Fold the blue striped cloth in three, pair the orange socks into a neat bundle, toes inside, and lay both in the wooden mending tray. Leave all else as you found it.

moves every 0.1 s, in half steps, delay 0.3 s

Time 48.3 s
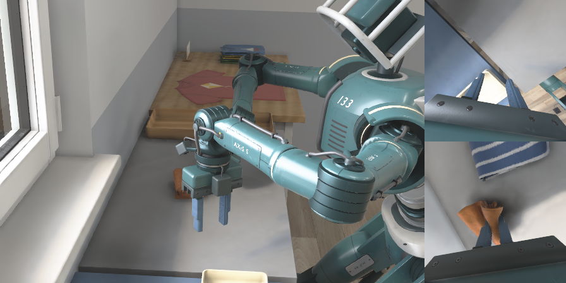C522 R496672600453588504588547492015e534611671 L504650506500600500586500550047e553599448

R496482502502496496500
R492452503503488494500e506464505
R483420504503480492500 Le502494500
R476402503503470492500
R465410504503456488500
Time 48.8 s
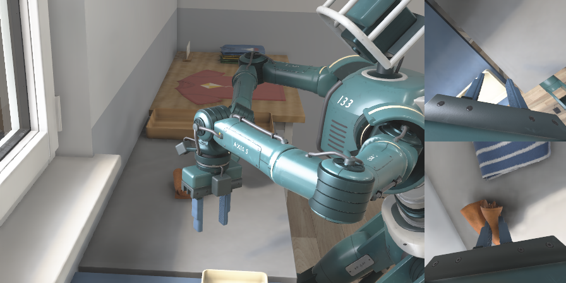C522 R495668600455589503589545496014e534607671 L504650506500600500586500551047e553600448

R457432506503444486500
R455452507503438488500
R455466507501434490500
R455476507499434494500
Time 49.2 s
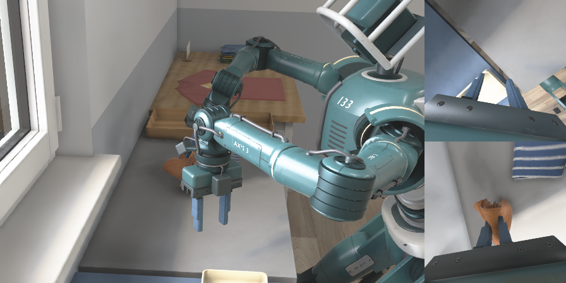C522 R488649601464593492589537526014e538598675 L504650506500600500586500551047e553599448

R455482505496434496500
R455484505494434499500
R455486507492434501500
R455488507489434505500
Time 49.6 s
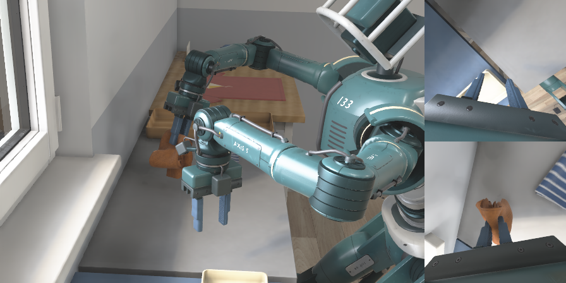C522 R478643603477594476568533565014e537600674 L504650506500600500586500550047e553599448

R455488505487436507500
R461490506487446507500
R469492505489456507500
R477494504491468507500
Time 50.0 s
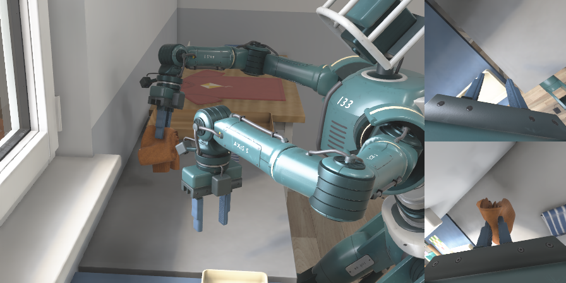C522 R468639604491591461529540587014e533604669 L504650506500600500586500551047e553599448

R486496503495480506500
R494498499498490504500
hold
hold
